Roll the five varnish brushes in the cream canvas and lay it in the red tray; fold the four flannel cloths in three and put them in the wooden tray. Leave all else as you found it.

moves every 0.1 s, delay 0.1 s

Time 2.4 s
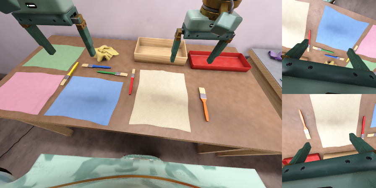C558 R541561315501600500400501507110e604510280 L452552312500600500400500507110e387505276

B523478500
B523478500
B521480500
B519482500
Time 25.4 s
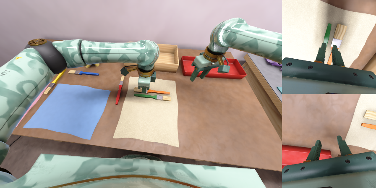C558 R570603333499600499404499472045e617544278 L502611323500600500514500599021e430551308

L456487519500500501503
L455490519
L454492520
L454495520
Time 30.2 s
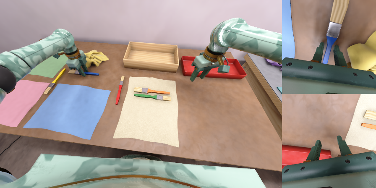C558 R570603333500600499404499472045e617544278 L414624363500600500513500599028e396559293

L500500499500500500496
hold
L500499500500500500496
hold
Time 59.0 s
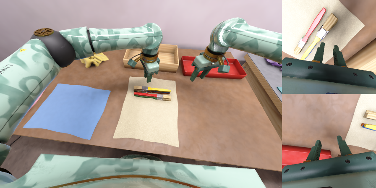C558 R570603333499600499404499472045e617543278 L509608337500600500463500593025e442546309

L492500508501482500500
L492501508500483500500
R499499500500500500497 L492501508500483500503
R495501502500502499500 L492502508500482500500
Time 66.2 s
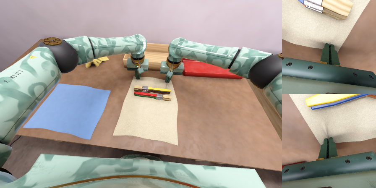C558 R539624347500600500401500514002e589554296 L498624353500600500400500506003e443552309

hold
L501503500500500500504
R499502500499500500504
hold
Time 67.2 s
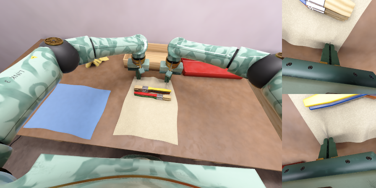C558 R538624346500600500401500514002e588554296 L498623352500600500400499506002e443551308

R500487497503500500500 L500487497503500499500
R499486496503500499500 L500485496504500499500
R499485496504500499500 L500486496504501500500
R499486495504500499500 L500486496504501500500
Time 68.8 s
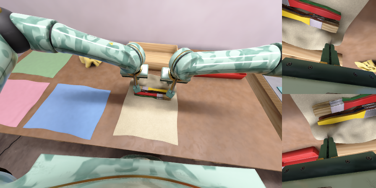C558 R536606329506589546401499514002e602542290 L496606335506589546401501511002e424534307

R497505482513500498500 L499505482514501499500
R497507483513500498500 L498507483513501499500
R497508484512500498500 L498508484512501499500
R497508485510500498500 L499508485510501499500
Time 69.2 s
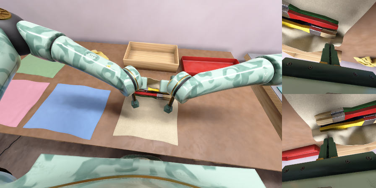C558 R535609321509577563401500514002e600547291 L495609327509577563401501513002e426537308

R498508487509500499500 L499509486509501499500
R498509488508500499500 L499509487508500499500
R499509489507500499500 L499509489507500500500e504522500
R499509489506500499500e495521499 L498508490506500500500e501525499
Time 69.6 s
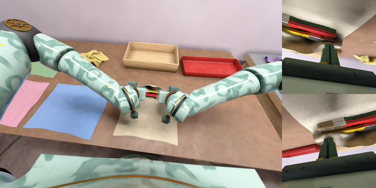C558 R534612317510570571401500514002e597552292 L494612323510570571401501513002e428541308

R498509490505500499500e497524496 L498508491506500500500e500525499
R499508492504500499500e498522496 L499507492505500500500e500521498
R500504495503500500500 L500504495
hold
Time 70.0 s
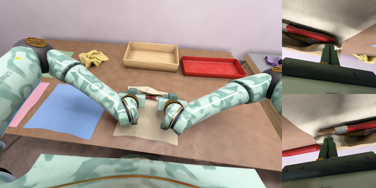C558 R534616313510565576401500514002e595561291 L494615319510565576401500513002e429552308

hold
hold
hold
hold
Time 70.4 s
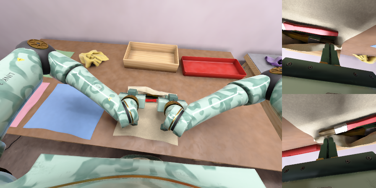C558 R534616313510565576401499514002e595561291 L494616319510565576401500513002e429552308

hold
R500500501
hold
hold
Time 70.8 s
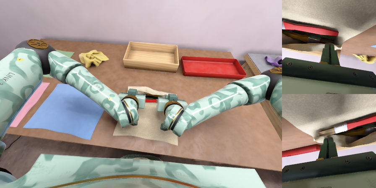C558 R534616314510565576401499514002e595561291 L494616319510565576401500513002e429552308

hold
hold
R499499495e500506498 L499499495
R499498491499500500500e501511496 L498499490e495510498
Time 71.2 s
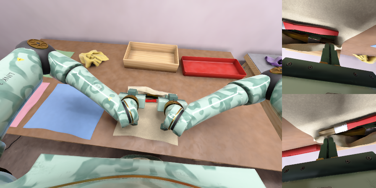C558 R534616313510565576401499514002e596562290 L494615319510565576401500513002e429552307

R499499488498500500500e502513495 L497499487498500500500e493513497
R499499488497500500500e502511495 L497499487496500500500e492512497
R499500488496500500500 L497500488495500501500e493509497
R500501488495500501500 L497501487495500501500e494509497
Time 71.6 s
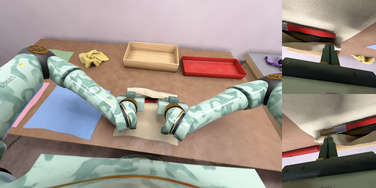C558 R533615309510567573401500514002e596566289 L493615314510568573401500514002e427556306

R500502487493500501500 L496502487494500501500e494509497
R500502487493500501500 L496503487493500501500e493508497
R500503488493500501500 L496503487493500501500
R501504488492500501500 L497504487493500501500
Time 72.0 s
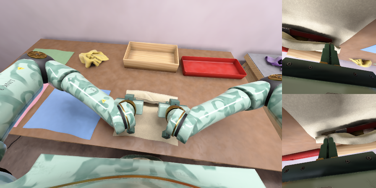C558 R533616304509574567401499514002e597566288 L491616309509574567401500514002e424560305

R501506488493500500500 L497505488494500501500
R500506491496500500500 L497506490496500500500
R499504494 L498504494498500500500
hold
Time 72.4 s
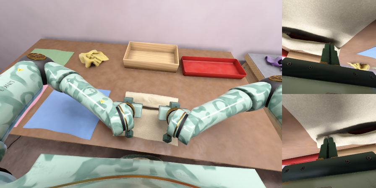C558 R533619299508579561401500514002e597567288 L490618304508579561401500514002e423561304

hold
hold
hold
hold
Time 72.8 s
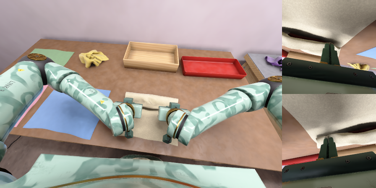C558 R533619299508579561401500514002e597567288 L490618304508579561401500514002e423561305

R500500501 L500500501 B499500500
R500500504 L499500503 B497499500
R499499506 L498499505 B495498500
R499499508 L498499507 B492498500
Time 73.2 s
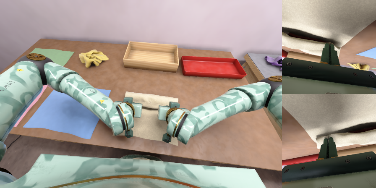C558 R533619301508579561401500514002e598566288 L490618305508579561401500514002e422561304

R498499510 L498500510 B490498500
R498499511 L497500512 B488497500
R498499513 L497499513 B487496500
R498500514 L498499514 B485496500
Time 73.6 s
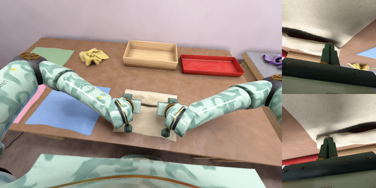C558 R533619305508579561401500514002e598566288 L489619310508579561401500514002e420560305

R497500515 L497499515 B484496500
R496499515500500500500 L496499515 B484496500
R497499515 L496500515 B485496500
R498500515 L497500515 B486496500
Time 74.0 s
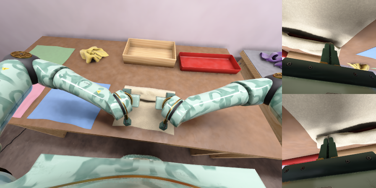C558 R531619312508579561401500514002e597564289 L488618317508579561401500514002e415558303

R498500514 L497500514 B486497500
R498499512 L498499512 B487497500
R497499510 L497499511 B489497500
R498499509 L498499509 B491497500
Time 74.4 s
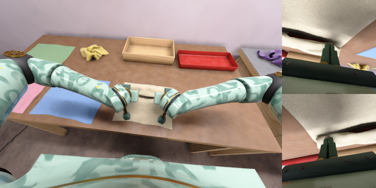C558 R530619317508579561401500514002e597564290 L487618322509579561401500514002e413558303

R499500507 L499500506 B493498500
L499500503 B496499500
R500500501
L500500501
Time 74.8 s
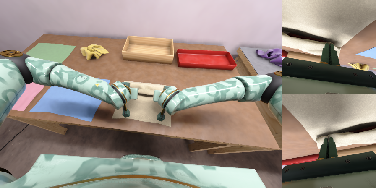C558 R530619320508579561401500514002e597563289 L486618324509579561401500514002e412557302

R500500500
L500499499
Le502496501
hold
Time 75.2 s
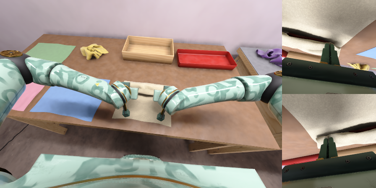C558 R530619320508579561401500514002e597564289 L486618324509579561401500514002e412557302

hold
hold
R500502500 L500502500
R500505500500500500521 L500505500500500500522
R500504499 L500504499
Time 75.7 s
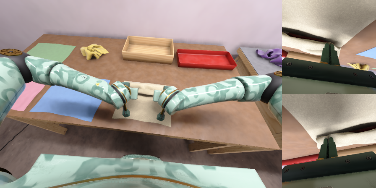C558 R530620320508579561401500514002e597564289 L486619324509579561401500514004e413557302

hold
hold
R500498499 L500498499
R499491497 L500491497
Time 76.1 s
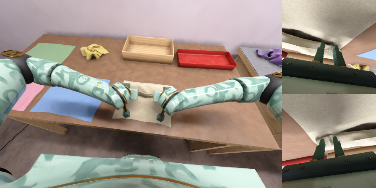C558 R530620320508579561401500514023e597564289 L486620324509579561401500514024e413557302

R499483494 L501483494500501500500
R498479495499497499500 L503479495499504501500
R497480499497493498500 L506480499498507503500
R497485502495489497500 L506485502497510505500
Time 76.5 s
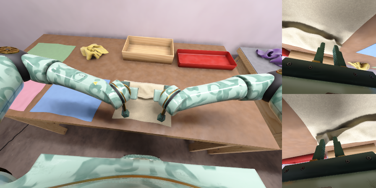C558 R529615318507579561401500512023e597562290 L487614323510579560401500516024e412554303

R498491503494486496500 L506490503496513505500
R499493503494485495500 L504493503496515506500
R499494503494485495503 L504495502495516506503
R499495503495485496500 L504495502495516506500
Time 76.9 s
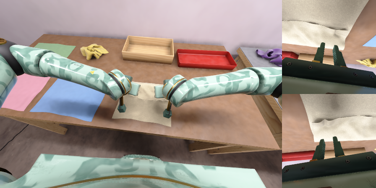C558 R528610319501584554401507490026e600556289 L489610324514583553407493536024e411548303

R499496503494484496506 L504496503495515506506
R499496503494485495500 L504496502495515506500
R499496503494485495506 L503496503496515506506e499491500
R498497502494485496500 L503497503496515506500e500490501
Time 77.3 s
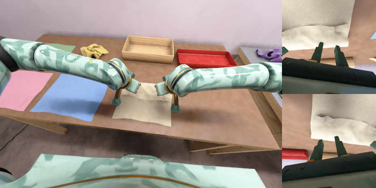C558 R528608321495588547406511468038e603553288 L491608325518588543418489556039e410544303

R499497503494485496506 L503498503495515506506
R500498503494485495500 L504497502495515506500
R500498503494485495505 L503497503495516506505
R499498503494484496500 L503498503495516506500
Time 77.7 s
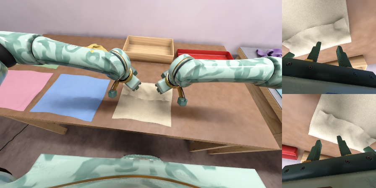C558 R527607322492592539415513450044e603552288 L492607326518592535431487572045e411542303

R499497503494485496506 L502498503496515506506
R500498503494485495500 L502498503496515506500
R500498503494485495506 L502498503495515506506
R500499503494485496500 L502499503495515506500
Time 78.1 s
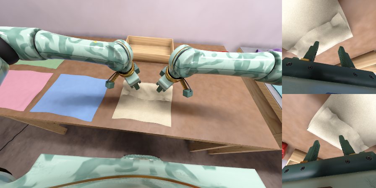C558 R527606323490596527431513429061e602550289 L493606328517596524453487587062e414540305

R500499504494485496507 L502499503495515506506
R501499504494485495500 L502499503496515506500
R501498504494485495506 L501499504496516505507
R500499503494484495500 L501499504495516506500
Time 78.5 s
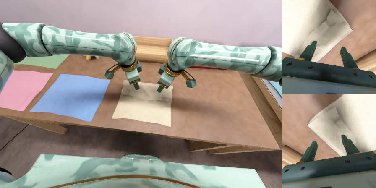C558 R527606325492598516449510414074e599549291 L494606329512598514475489596075e418540306

R501499504494485496508 L501500504495515506508
R501500504494485496500 L501500504496515506500
R501500504494485495509 L500500504496515506509
R501501505495485495500 L500500505496515506500
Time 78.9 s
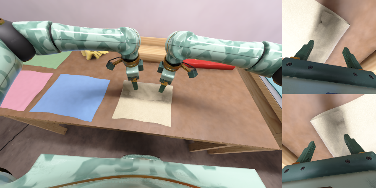C558 R527606327495600506470505405091e595548293 L495606331506600505498495600092e423540307

R501501505495486496500 L500501505496514505500
R501501503497491497500 L500501503497509504500
hold
R500499499500500500500
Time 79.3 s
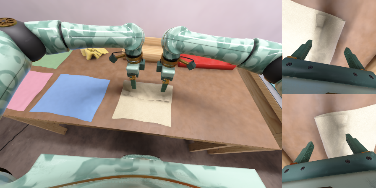C558 R528606329500600500486500401091e592548295 L495606333500600499514501599092e427541308

hold
L500500500
R500501500 L500501500
R500506499 L500506500
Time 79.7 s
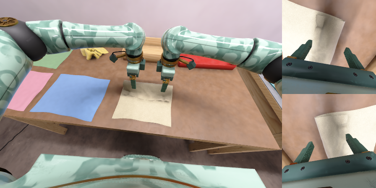C558 R528606329500600500486500401091e592548295 L495606333500600500514500599092e427541308

R500512499 L500511499
R500519499 L500518499
R500523499 L500523499
R500524499 L499524499
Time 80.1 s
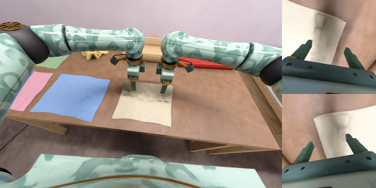C558 R528613329500600500486500401091e592553294 L495612333500600500514500599092e428545308

R500524499 L499524498
R500520499 L499520499
R500516499 L500516499
R500508499 L500508499
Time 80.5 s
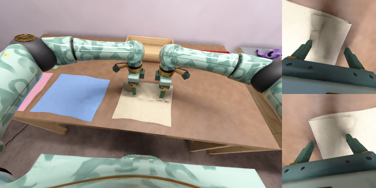C558 R528622328500600500486500401091e591559293 L495622333500600500514500599092e428551308

hold
hold
R500500500500500500497 L500500499500500500497
R500500500
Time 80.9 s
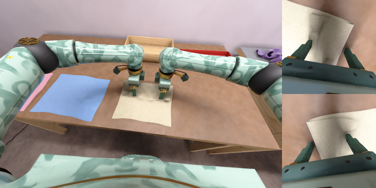C558 R528623328500600500486500401091e591559293 L495623333500600500514500599090e428551308

R500500499500500500497 L500500500500500500497
R500499499500500500497
R500499499500500500497 L500499499500500500497
R500499500500500500497
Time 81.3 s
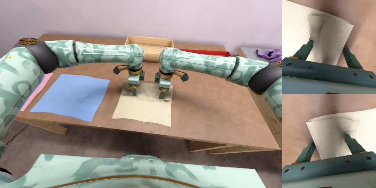C558 R528623328500600500486500401085e591559293 L495623333500600500514500599086e428551308

R500499500500500500497 L500499499500500500497
R500499500500500500497
hold
R500500499500500500497 L500500500501500500497
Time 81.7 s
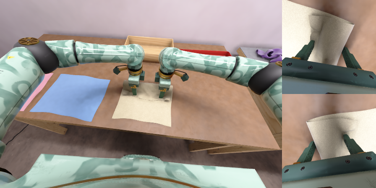C558 R528623329500600500486500401080e591559293 L495623333500600500514500599080e428551308

hold
R500500499500500500497 L500500500500500500497
hold
R500499500500500500497 L500499499500500500497
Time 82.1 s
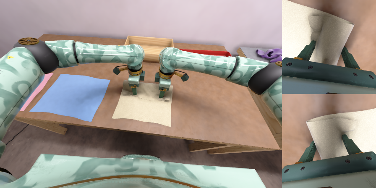C558 R528623328500600500486500401074e591559293 L495623333500600500514500599074e429551308

hold
R499499499501500500497 L500499499500500500497
hold
R500500499
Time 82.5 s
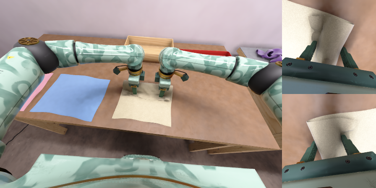C558 R528623328500600500486500401068e591559293 L495623333500600500514500599068e428551308

hold
R500500500500500500497 L500500500500500500497
hold
R500499500500500500497 L500499499500500500497
